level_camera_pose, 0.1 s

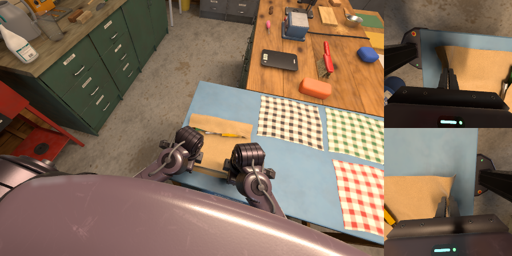R 150 609 155, 0 100 0, -29 0 -96, 8. L -9 609 201, -1 100 0, 28 0 96, 2. Base. Camera 1518, 0 86 52, 100 0 0
R538652289500600500471500404008 L498652300499600500528500596002 B500500500

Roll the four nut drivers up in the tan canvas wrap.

R538650290502600504472504404004 L498650302501600504528496596000
